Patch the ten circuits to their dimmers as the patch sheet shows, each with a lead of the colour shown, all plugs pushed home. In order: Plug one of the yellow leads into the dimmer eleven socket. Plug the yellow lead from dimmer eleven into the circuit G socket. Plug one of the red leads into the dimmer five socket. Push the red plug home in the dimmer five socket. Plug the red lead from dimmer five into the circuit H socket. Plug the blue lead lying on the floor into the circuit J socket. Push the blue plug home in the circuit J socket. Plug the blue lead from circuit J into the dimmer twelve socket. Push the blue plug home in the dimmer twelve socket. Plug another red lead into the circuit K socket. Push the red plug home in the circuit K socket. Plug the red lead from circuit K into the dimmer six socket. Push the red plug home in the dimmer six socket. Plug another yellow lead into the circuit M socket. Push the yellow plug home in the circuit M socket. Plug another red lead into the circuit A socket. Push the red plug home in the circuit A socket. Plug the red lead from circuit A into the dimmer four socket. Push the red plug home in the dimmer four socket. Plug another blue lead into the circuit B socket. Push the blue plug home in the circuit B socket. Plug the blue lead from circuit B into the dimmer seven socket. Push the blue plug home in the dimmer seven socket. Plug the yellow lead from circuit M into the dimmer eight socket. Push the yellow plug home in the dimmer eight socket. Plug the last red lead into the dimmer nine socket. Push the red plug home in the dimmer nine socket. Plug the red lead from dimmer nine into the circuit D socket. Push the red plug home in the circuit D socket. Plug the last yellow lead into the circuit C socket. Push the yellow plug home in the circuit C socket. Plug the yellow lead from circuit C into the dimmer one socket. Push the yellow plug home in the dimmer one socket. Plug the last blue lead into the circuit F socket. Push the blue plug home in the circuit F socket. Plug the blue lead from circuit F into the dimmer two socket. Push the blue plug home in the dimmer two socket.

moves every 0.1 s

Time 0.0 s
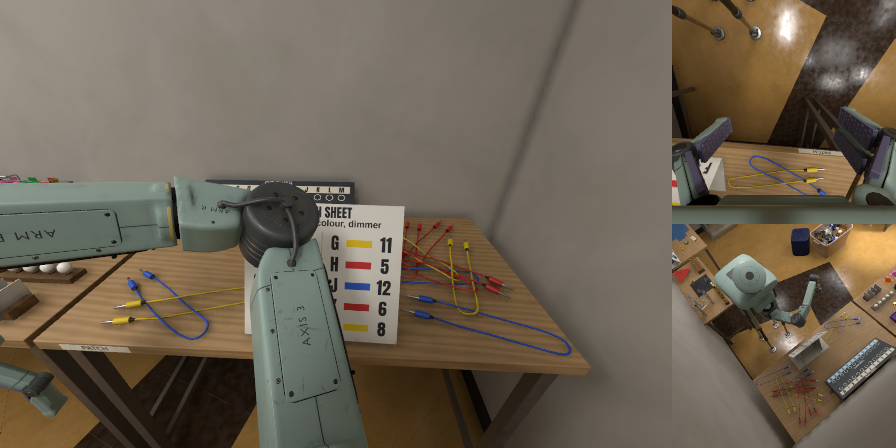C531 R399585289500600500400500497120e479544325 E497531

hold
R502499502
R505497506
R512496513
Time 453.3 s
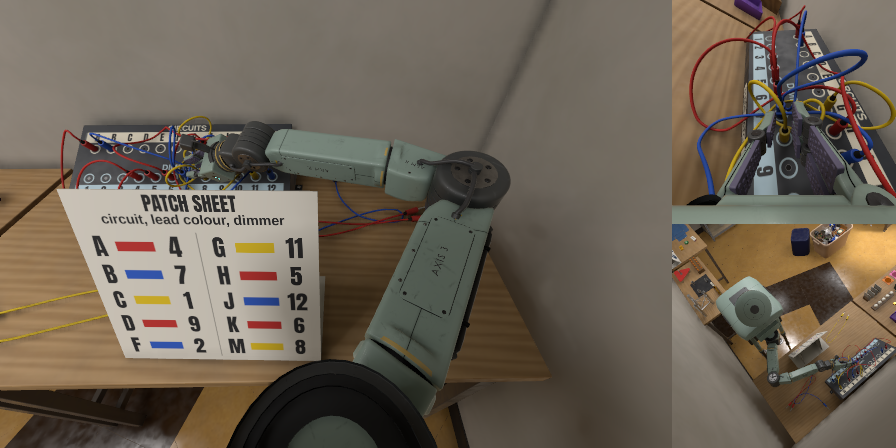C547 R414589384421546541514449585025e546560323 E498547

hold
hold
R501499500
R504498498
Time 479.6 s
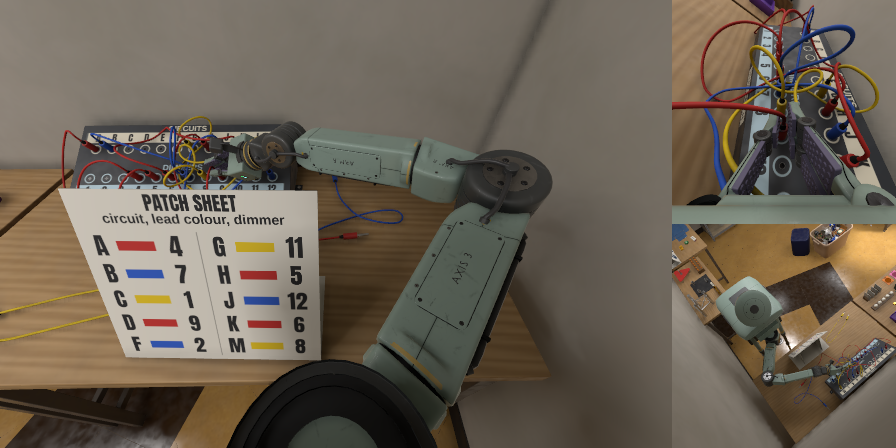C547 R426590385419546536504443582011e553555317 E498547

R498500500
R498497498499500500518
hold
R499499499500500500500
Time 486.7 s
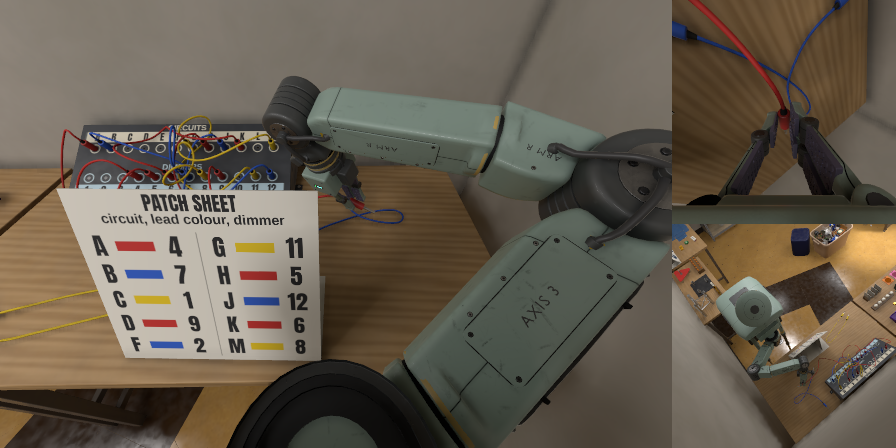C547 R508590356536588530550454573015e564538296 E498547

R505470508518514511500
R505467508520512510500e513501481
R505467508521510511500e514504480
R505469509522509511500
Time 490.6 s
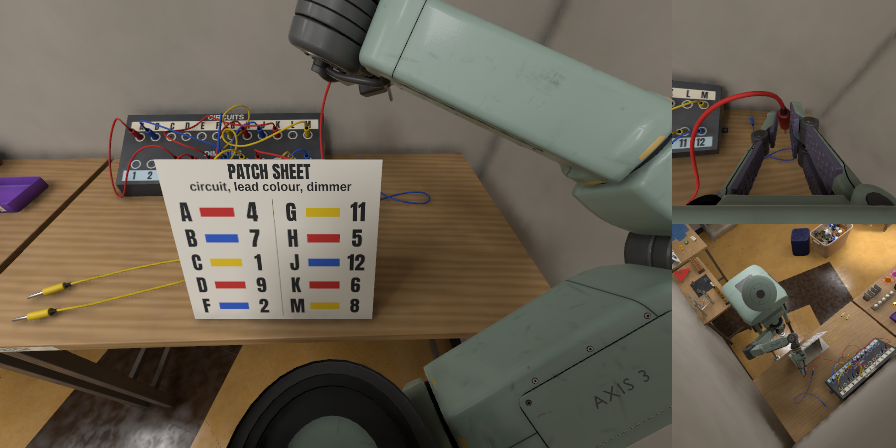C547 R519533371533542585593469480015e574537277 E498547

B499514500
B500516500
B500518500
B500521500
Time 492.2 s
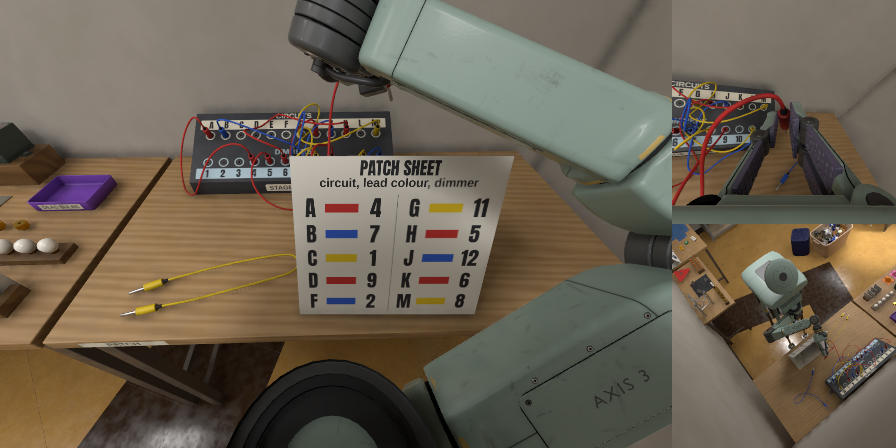C547 R519533371533542585593469480015e576537277 E498547

B500543500
B500545500
B500544500
B500544500
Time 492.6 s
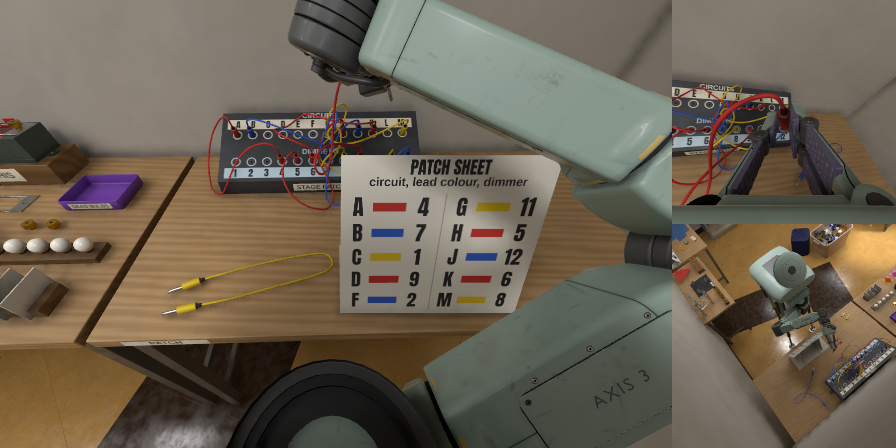C547 R519533371533542585593469480015e576537277 E498547

B499544500
B499545500
B500546500
B500544500
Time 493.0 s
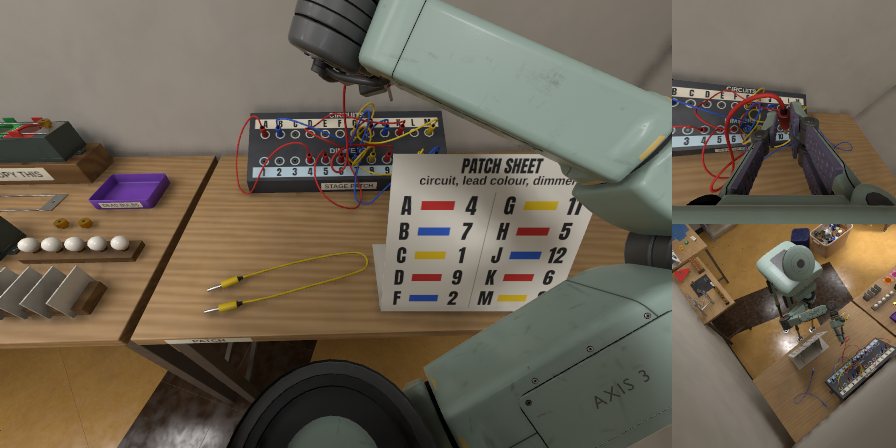C547 R519533371533542585593469480015e574537277 E498547

B500544500
B499544500
B499543500
B500543500
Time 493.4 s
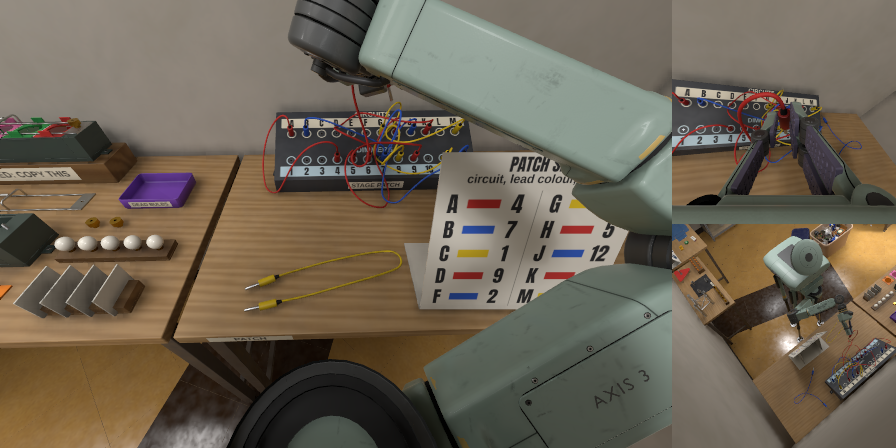C547 R519533371533542585593469480015e576537277 E498547

B500540500
B500540500
B500539500
B500538500
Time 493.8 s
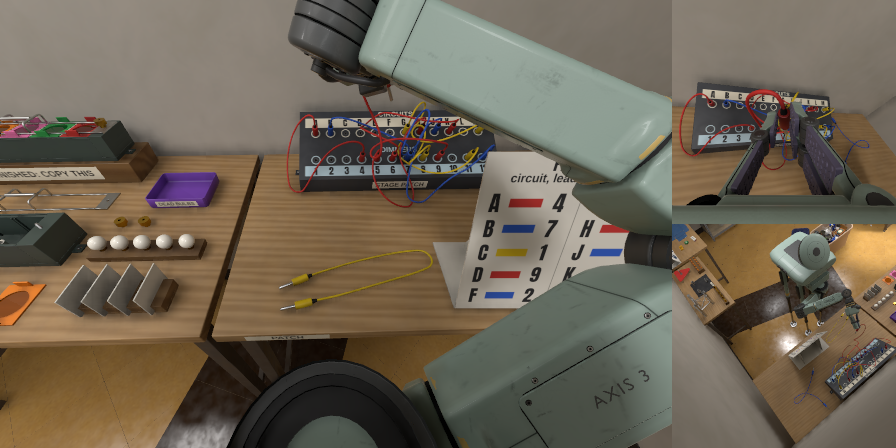C547 R519533371533542585593469480015e576537277 E498547

B500536500
B499534500
B499532500
B500530500
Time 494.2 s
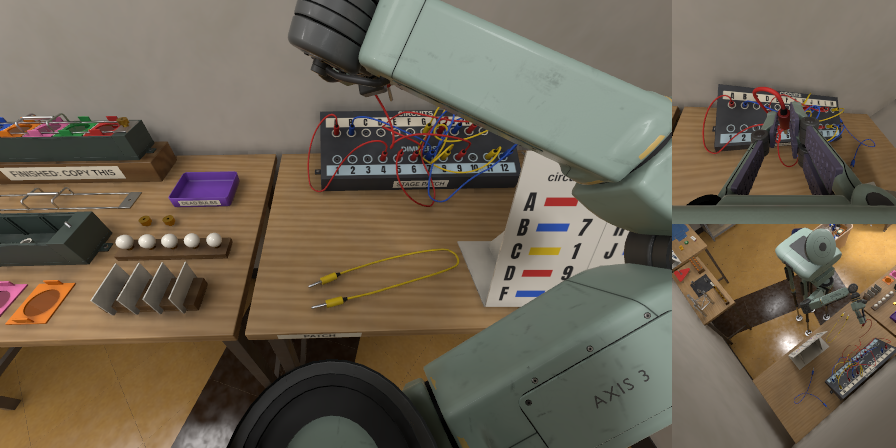C547 R519533371533542585593469480015e575537277 E498547

B500528500
B500526500
B500524500
B500521500
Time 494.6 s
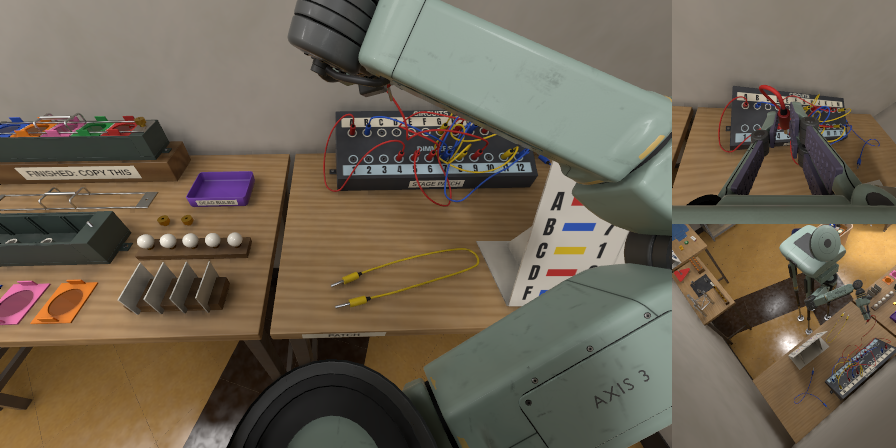C547 R519533371533542585593469480015e574537277 E498547

B500518500
B500516500
B500514500
B500511500
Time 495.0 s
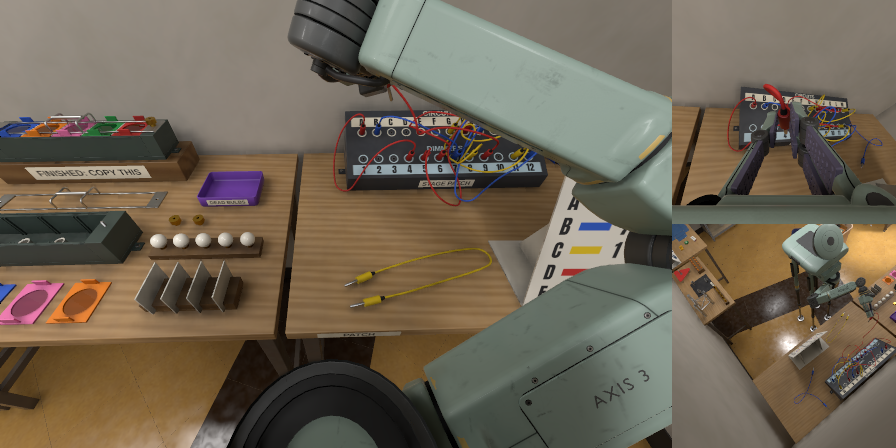C547 R519533371533542585593469480015e574537277 E498547

B500508500
B500506500
hold
hold
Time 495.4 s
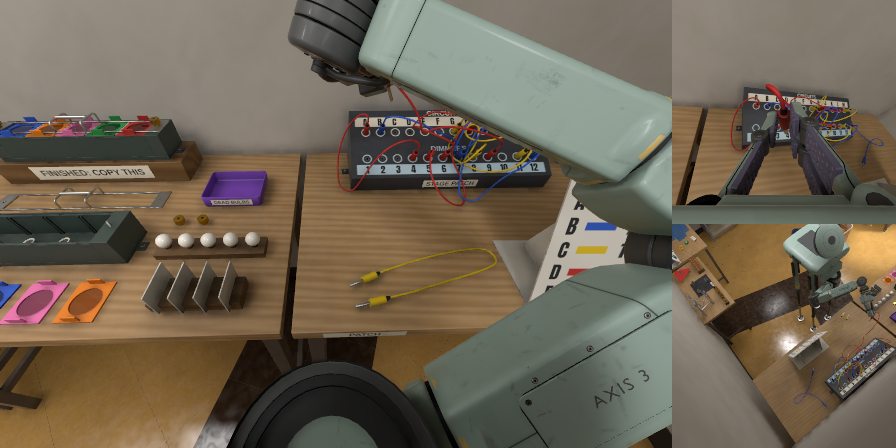C547 R519533371533542585593469480015e574537277 E498547

hold
R504501502
R508503505501501501500
R515506509504504503500
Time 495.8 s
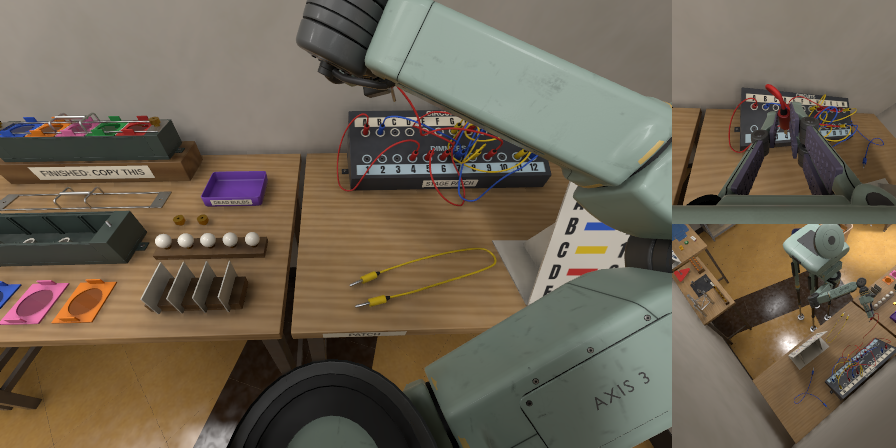C547 R522534373534541585593470478015e574538277 E498547

R520508512507507504500
R522509515511510506500
R522509516514513508500
R519509516517514508500
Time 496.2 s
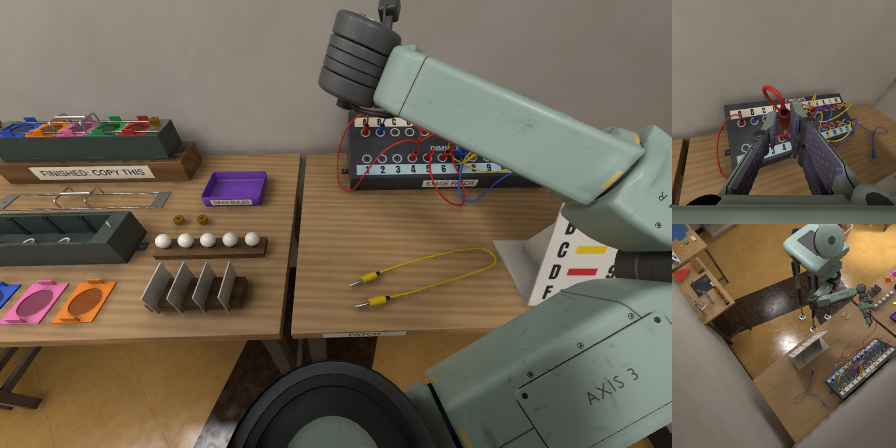C547 R531538379544530585590485459015e576543277 E498547

R518509516519513508500
R518509518521511507500
R518509519522509506500
R518510520522506505500e502518508
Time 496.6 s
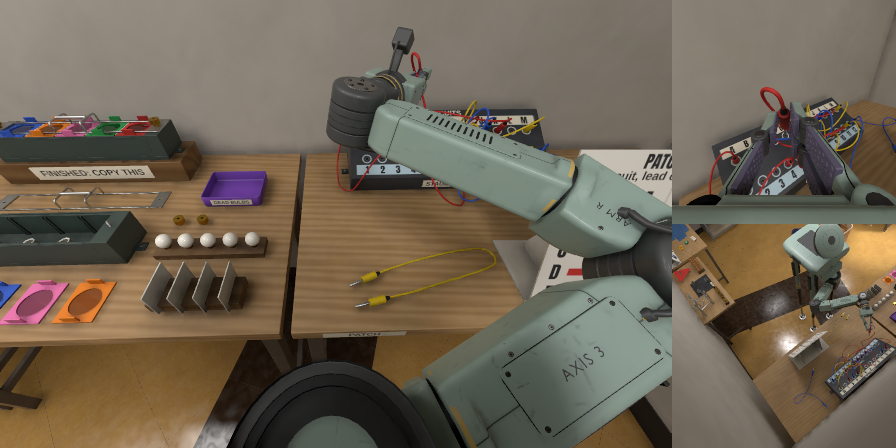C547 R539542387555508583582510444015e577550282 E498547

R519512523522504504500e501505502
R521516527516500507500e499491496
R522520531508497511500e497484494
R520522529497497513500e497489498
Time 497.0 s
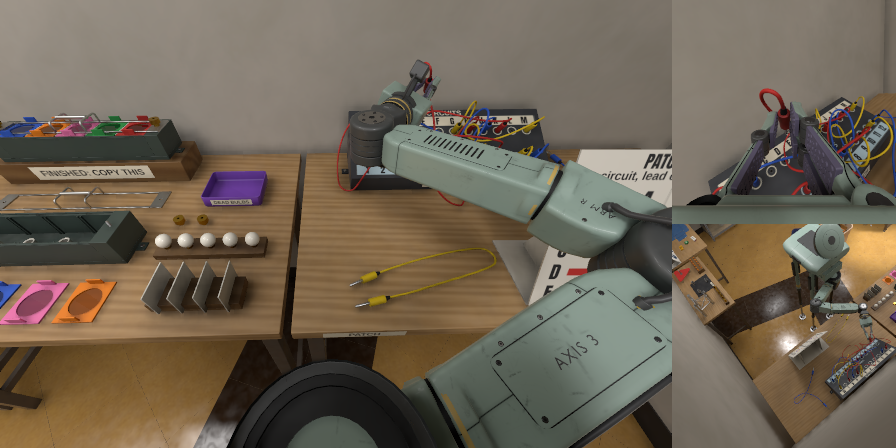C547 R549550399556499583579530447015e576549282 E498547

R515522525490498513500e498498503
R509521521490499510500
R506520518493500505500
R503515513e497501507
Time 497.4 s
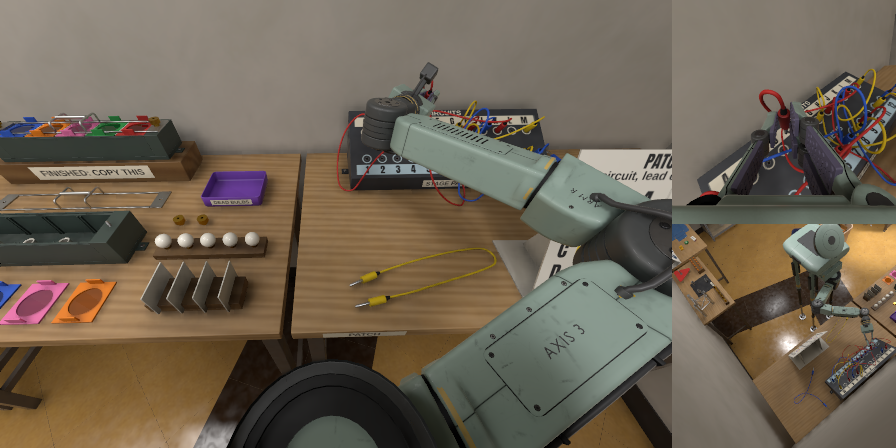C547 R553558407554514583576533444015e575550286 E498547

R501511508e497496504
R500506503e498497502
R499502501
hold
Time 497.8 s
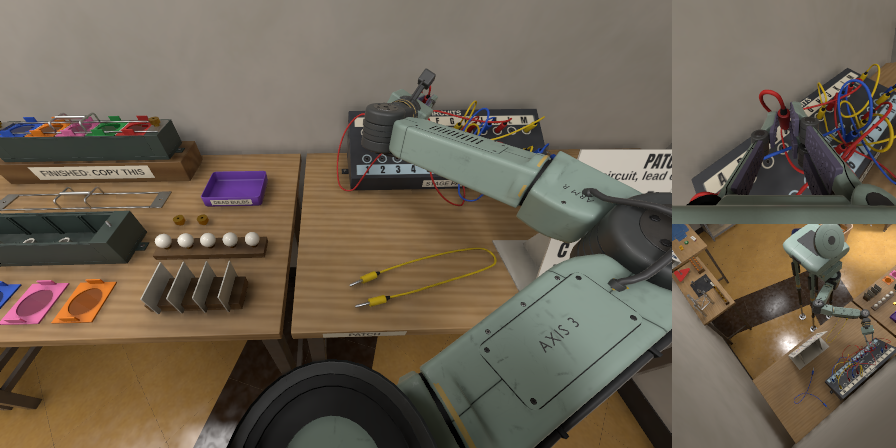C547 R553562410554515583576533444015e574549287 E498547

R500500500
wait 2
R498500502500499501500
R496501504500499502500
R496504506500499503500
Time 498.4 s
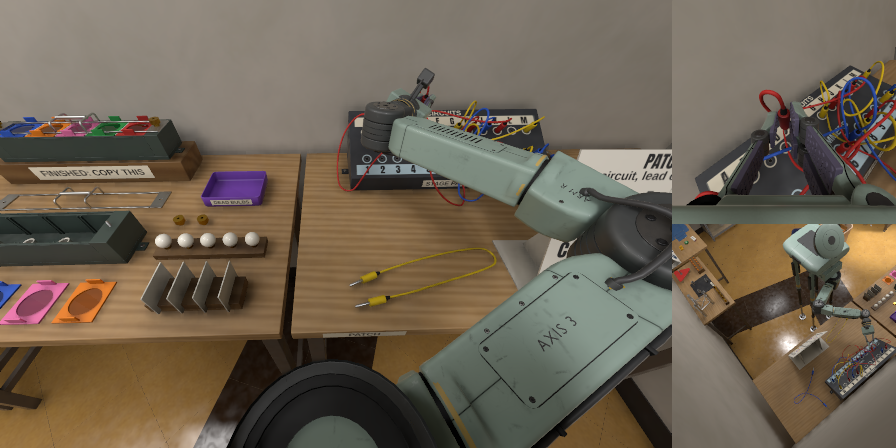C547 R552562411553516583576534445015e574550288 E498547

R496507509500498503500
R497513512500498502500
R498518513500499502500
R498520513
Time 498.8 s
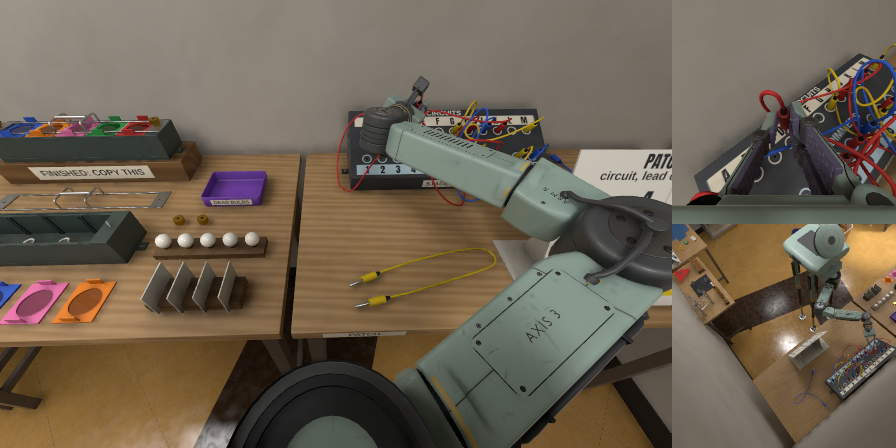C547 R551568416551518584576537446015e574554291 E498547

R499521513e497510510
R499520512
R500518510
R500514507
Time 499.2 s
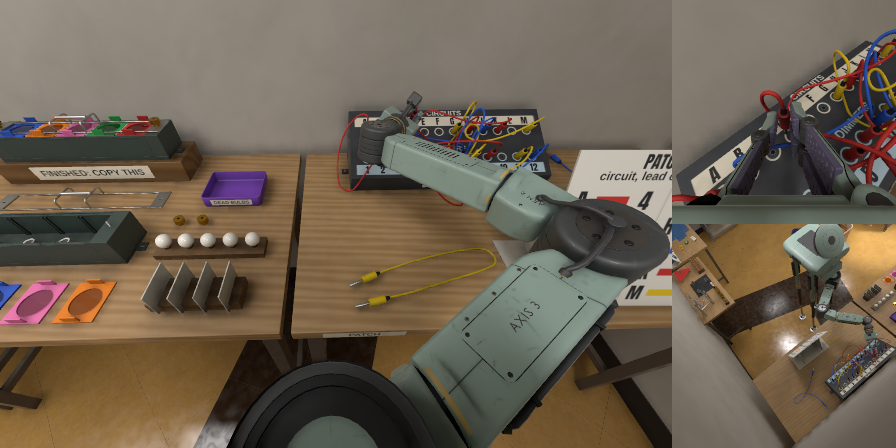C547 R551577421551518584576537446015e572559296 E498547

R501510504
R504507500
R507504497
R509503495
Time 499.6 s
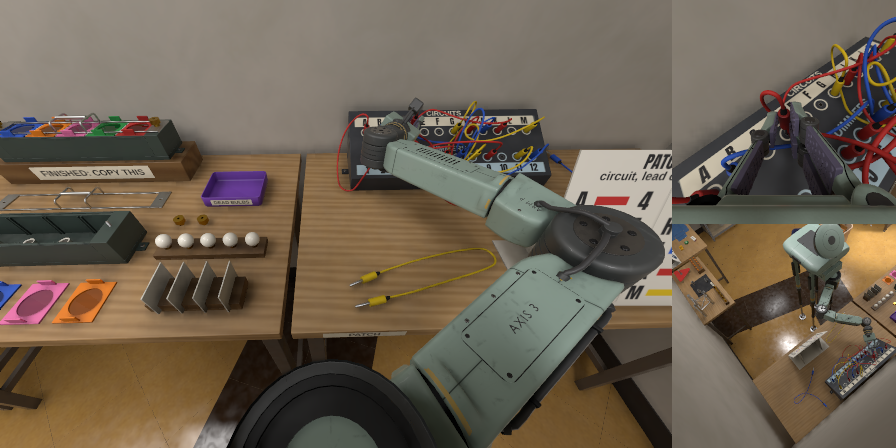C547 R553579421551518584576537446015e573561295 E498547

R508503495
R508503495
R508504494
R506502496e503497494
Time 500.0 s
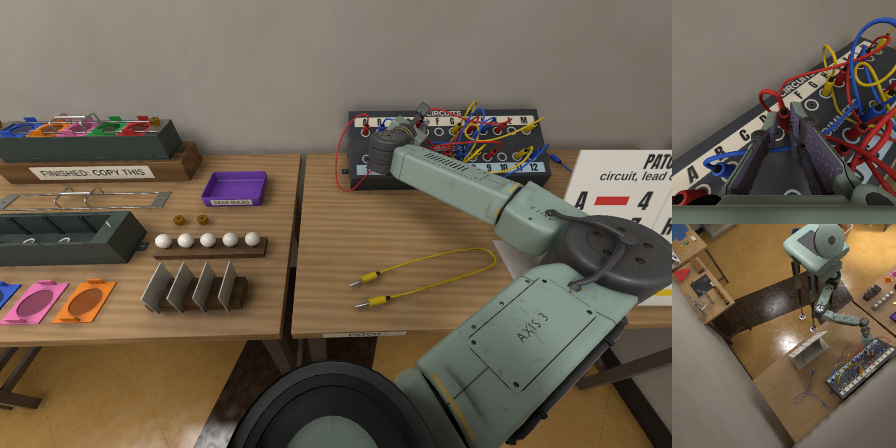C547 R556581418551518584576537446015e575562292 E498547

hold
R499498501
R496497502
R494494502
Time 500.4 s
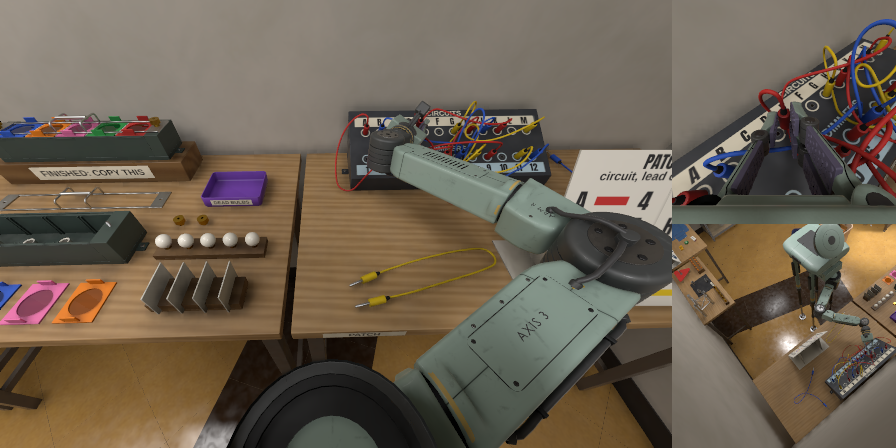C547 R556580418551518584576537446015e575561292 E498547

R493493502
R493494503
R495497503
hold
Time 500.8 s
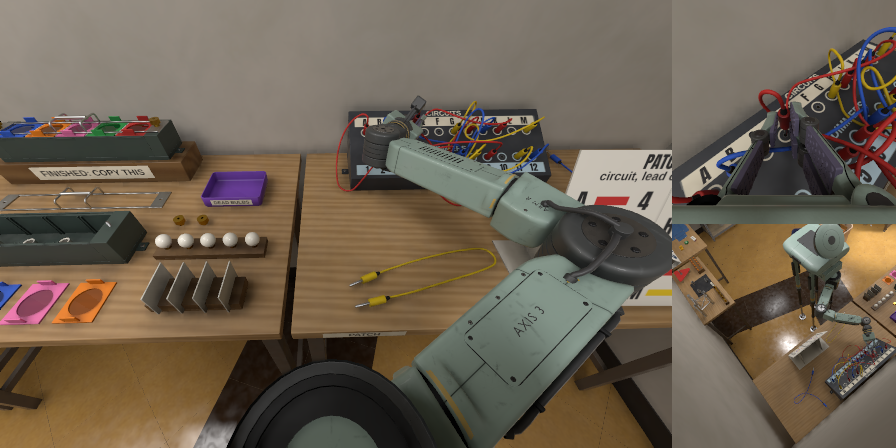C547 R553578420551518584576537446015e574560294 E498547

hold
hold
R499501501
R498503502
R498505503
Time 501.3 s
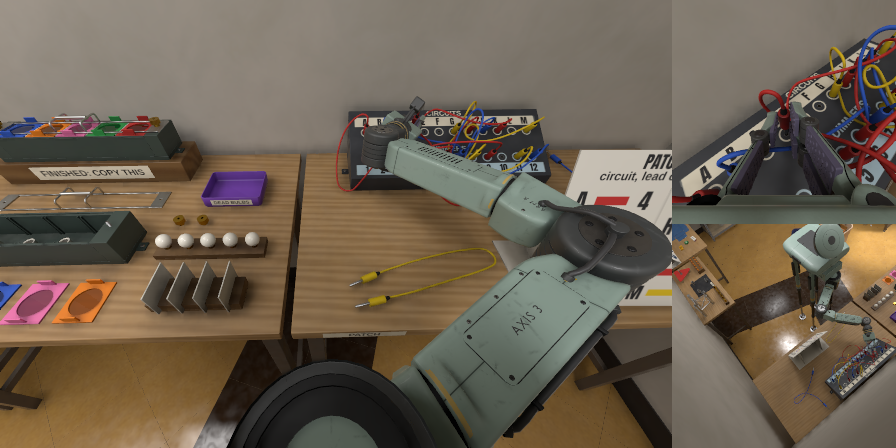C547 R553578420551518584576537446015e573560295 E498547

R499507505
R500510506
R500513507e498507505
R500514507e497498504
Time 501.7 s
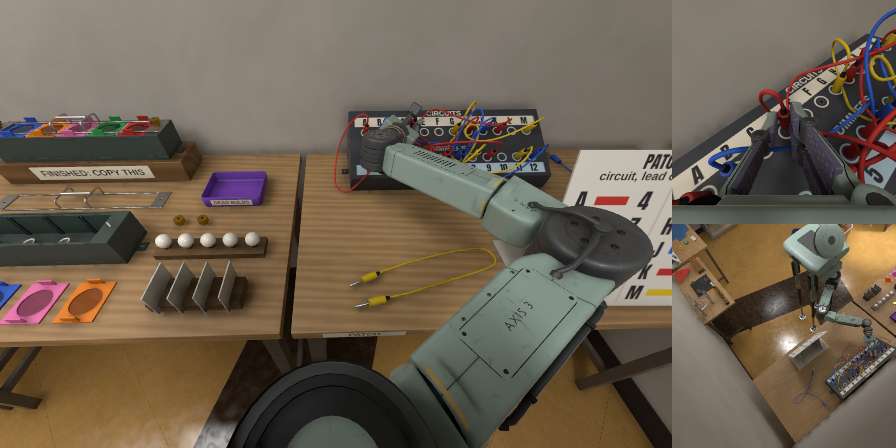C547 R553582423551517584576537446015e572563297 E498547

R500516507500499501500e495492505
R501514507e497495503
hold
hold
hold
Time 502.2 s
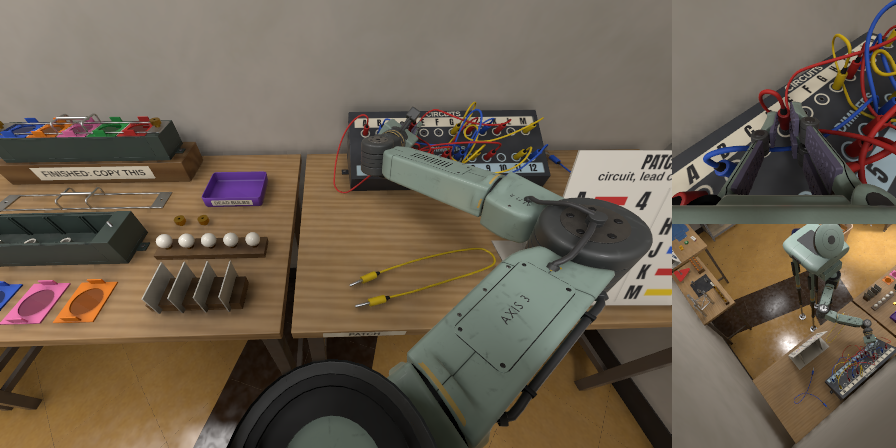C547 R553584424551516584576537447015e571560298 E498547

R500506503
R500503501
R500501500
R499500500499499501510
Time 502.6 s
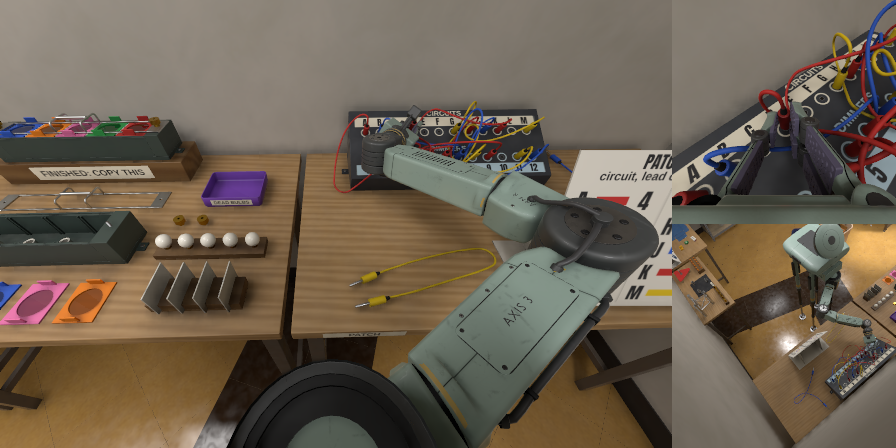C547 R553584423551518584576537447015e572559297 E498547

R499500500499500500507
hold
R501500500
R501499500
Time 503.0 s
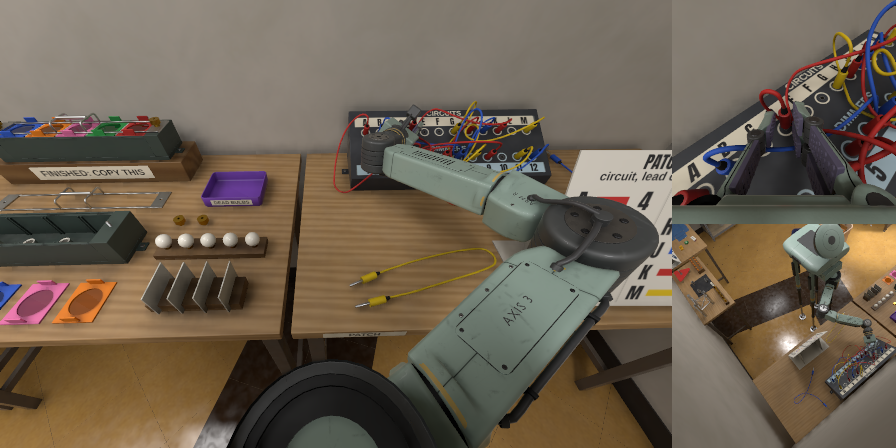C547 R553584423551518584576537446022e571559297 E498547

R502491498
R504483496
R505479495e502486491
R505481495e502486491
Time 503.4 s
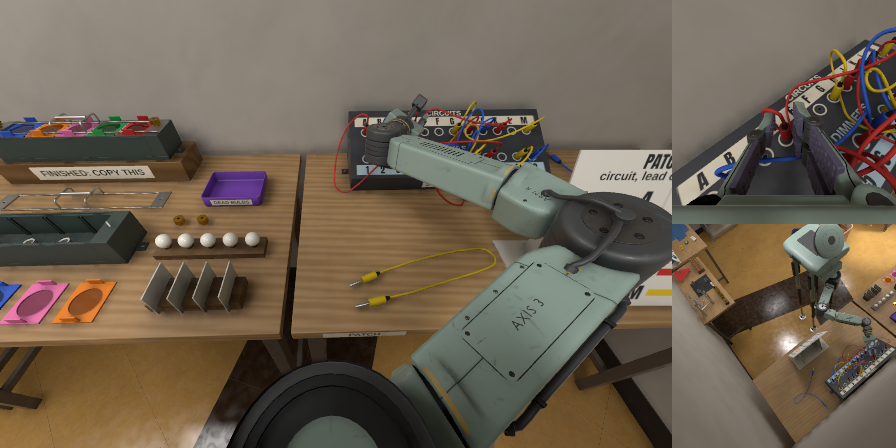C547 R554577421551518584576537446022e572555295 E498547

R502487497
hold
R500497500501500500500
R500498500501500500488
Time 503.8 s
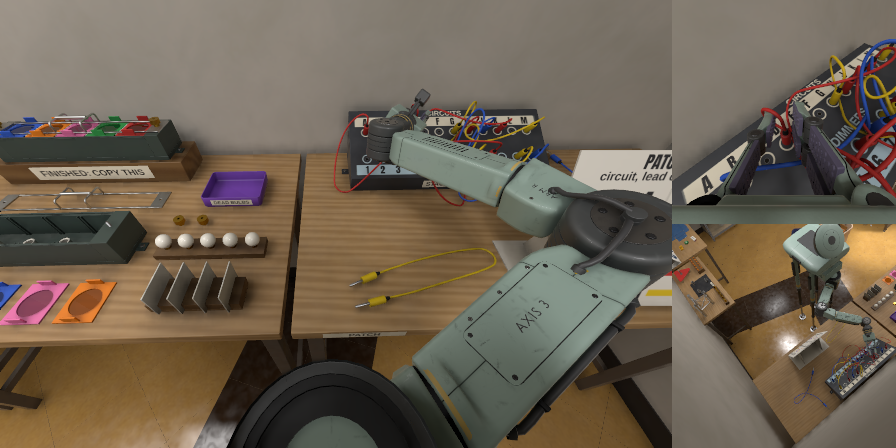C547 R555575421551518584576537446022e572554293 E498547

R500498499
hold
hold
R500500500
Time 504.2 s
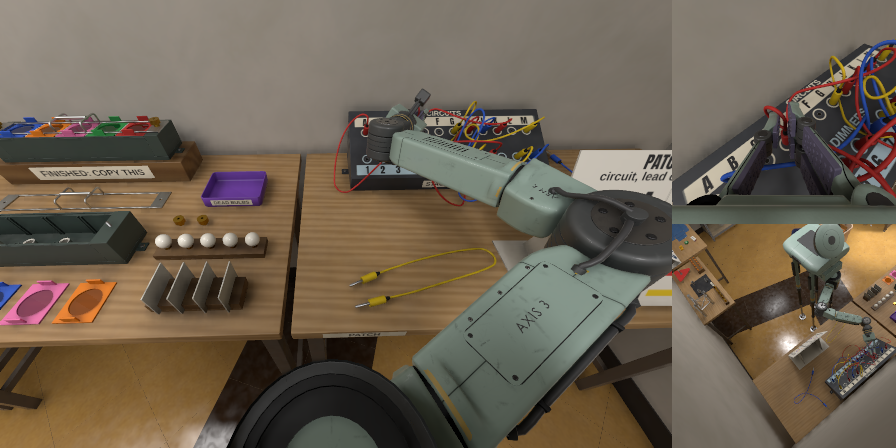C547 R555575421551518584576537446010e572554293 E498547

R500502501
R501506503
R501510505
R500513506
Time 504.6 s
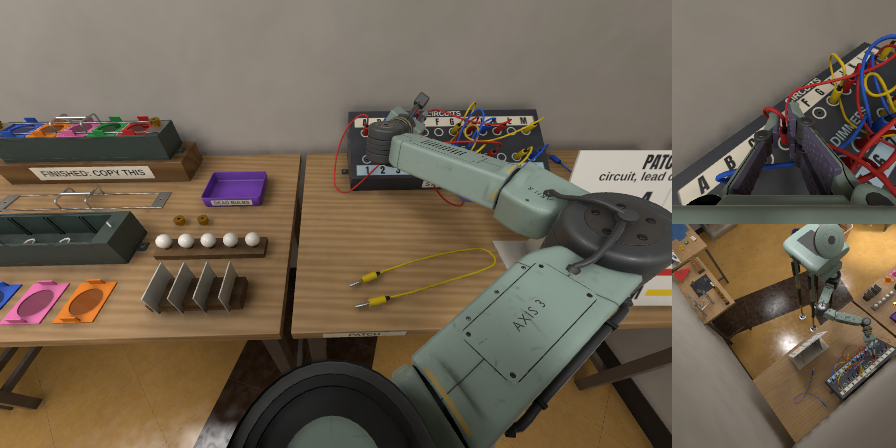C547 R555576422551517584576537446010e572555295 E498547

R500515508
R500519510
R500522512
R500524514
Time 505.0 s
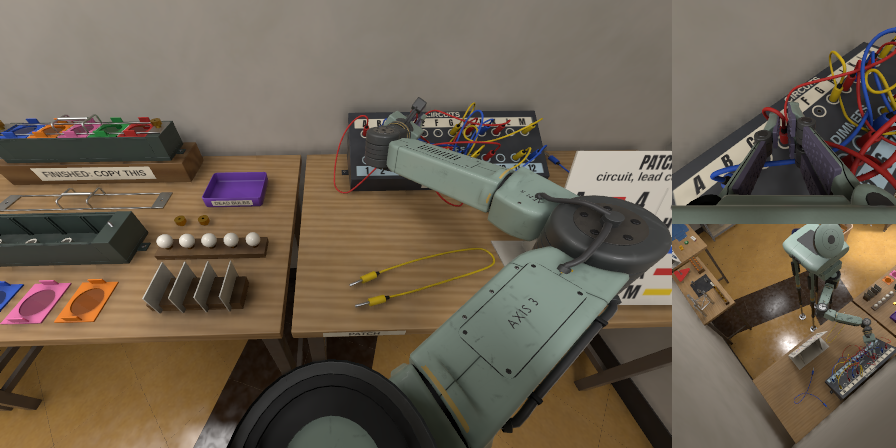C547 R555579423552516584576537446009e572558297 E498547

hold
R500516509
hold
hold
R500510506e499497500
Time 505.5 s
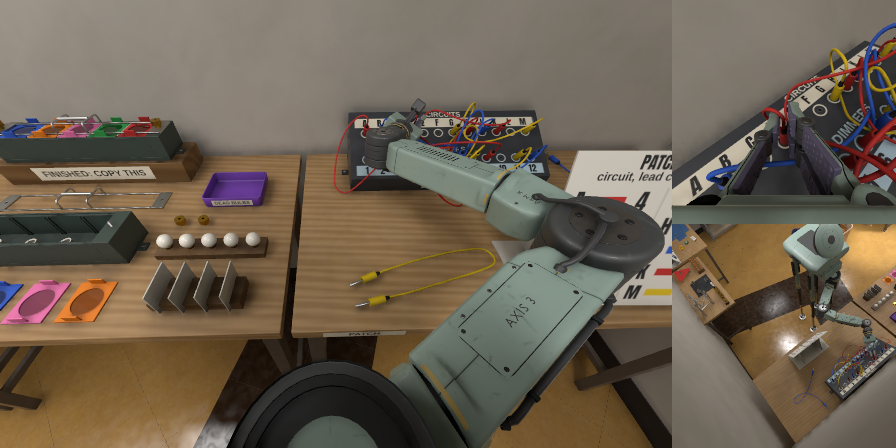C547 R555579424552516584576537446009e572559297 E498547

R500505503e500496498
R500502501e501497497
R500501500499499501519
R499501500
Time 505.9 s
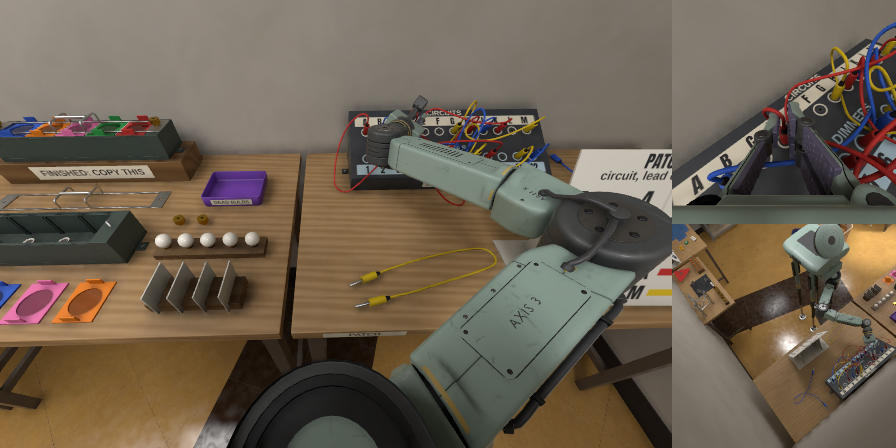C547 R555578423551518584576537446010e572556295 E498547

hold
R500501500
hold
hold
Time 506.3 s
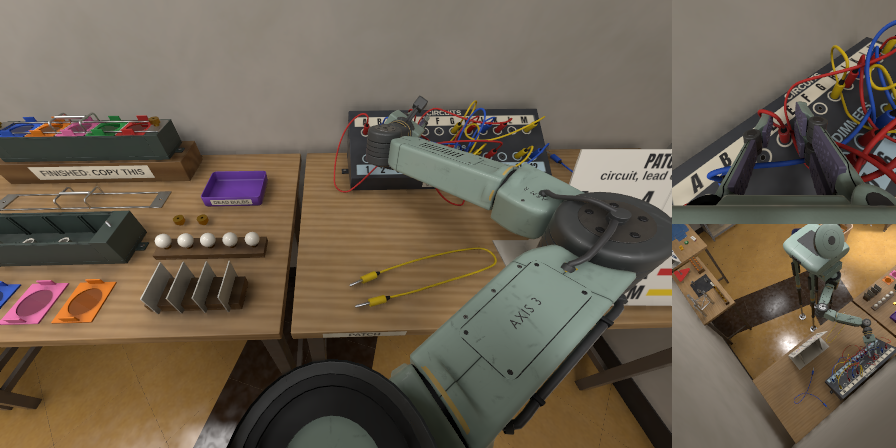C547 R555579423551518584576537446028e572556295 E498547

hold
R497498496500500501500
R494497490499501502500
R490493481496502504500
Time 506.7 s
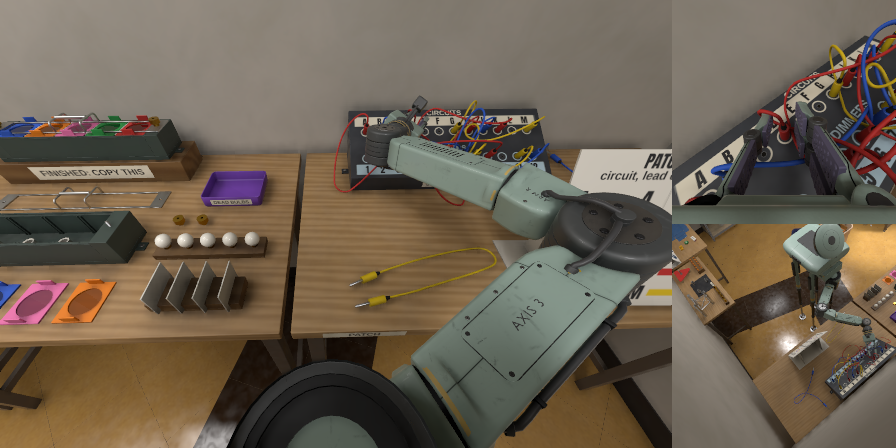C547 R554579421551519584575537446028e572555294 E498547

R487489473494502506500
R490480468492503507500e502477484
R495473467490504509500e500472482
R497474467487504514500e502481483
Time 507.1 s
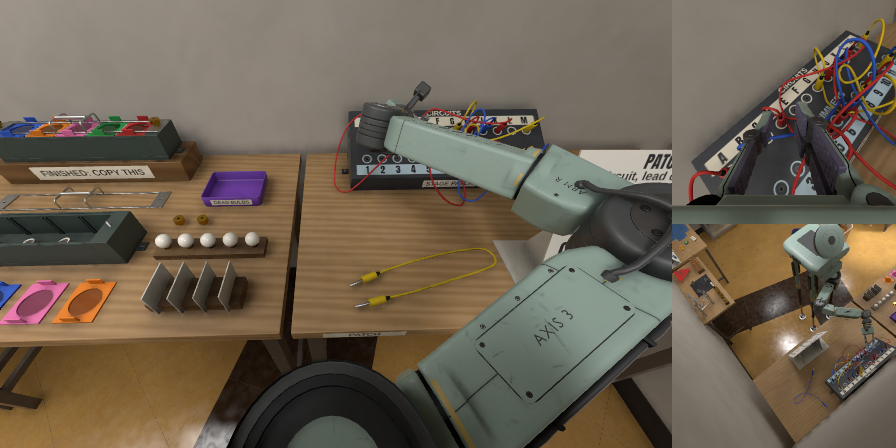C547 R550572409551532580570539440029e573546288 E498547

R496479466485504518500e505498489
R493483461484504519500e505501490
R492487456484504517500
R489492452483503515500
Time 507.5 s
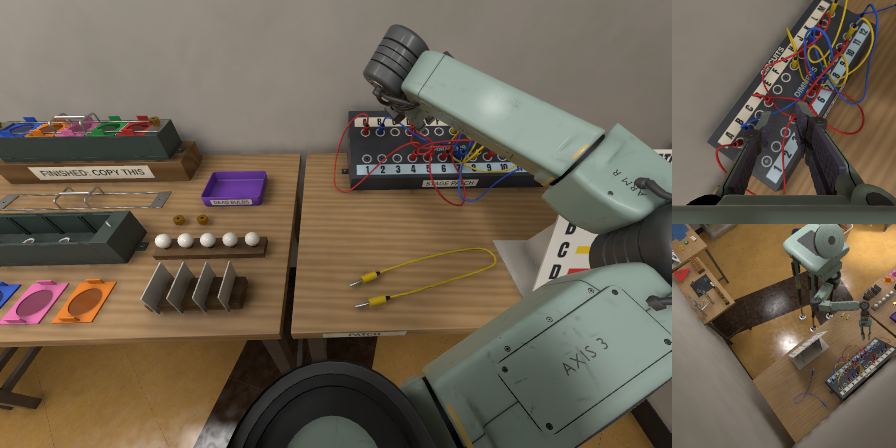C547 R546562391542563565554540426029e575544282 E498547

R488497450482503515500
R487503451481502515500
R487508454480501515500e502494489
R486511457480501516500
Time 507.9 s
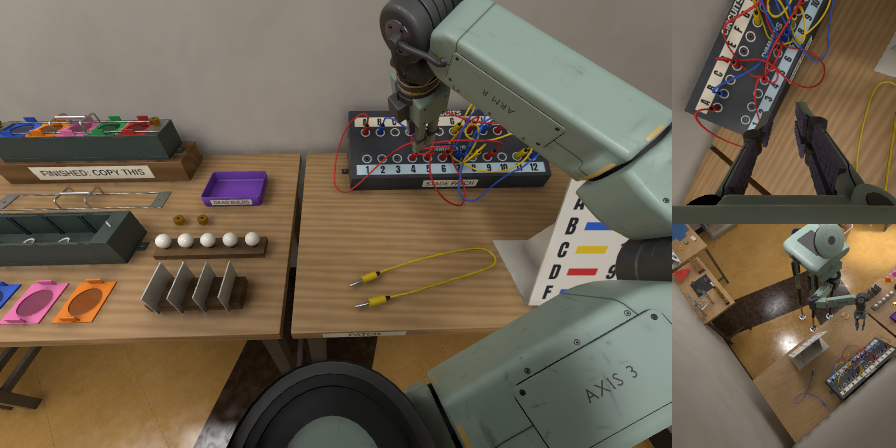C547 R540563369527586544544530416029e576542276 E498547

R486513459480501516500
R487516462480500516500e504507496
R488518463479500517500e504505493
R488520465479500517500e503500490
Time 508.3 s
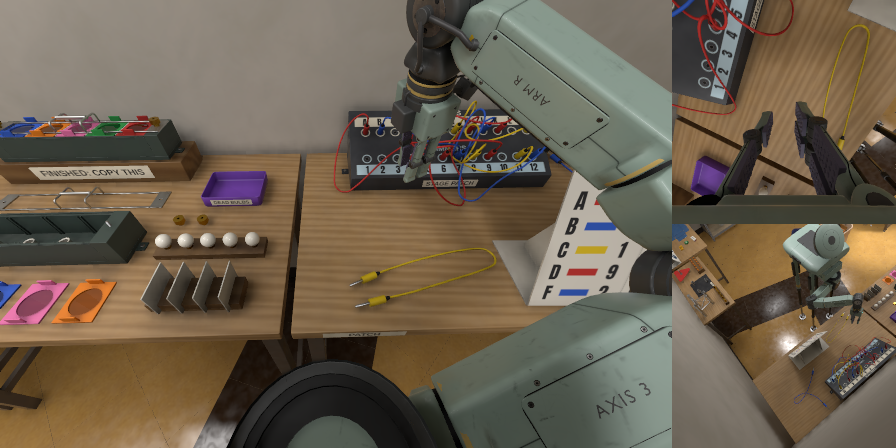C547 R534569352504598518539515409029e578544273 E498547

R488523466479499516500e504504492
R489527467479499515500e505507492
R489532468480499514500e505508492
R490536472482499512500e507515494
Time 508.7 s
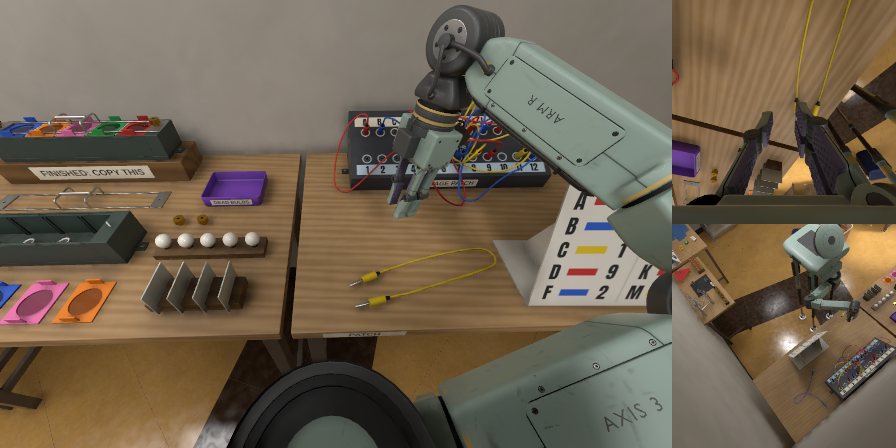C547 R529579340484598491539498408029e580546269 E498547

R492538476485499509500e506515496
R494536484489499506500e503506496
R497530491493499503500e501503499
R499521496
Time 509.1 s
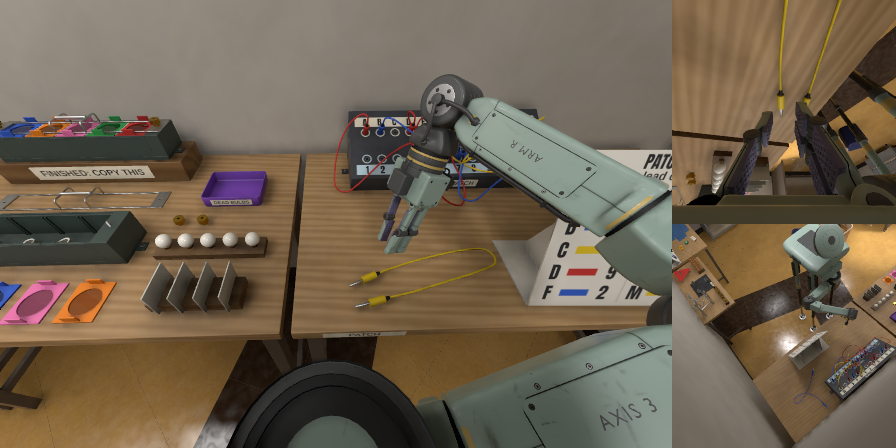C547 R526594331473592472541485410029e582550267 E498547

R500514498498500501500
R500508499
R500504500
hold
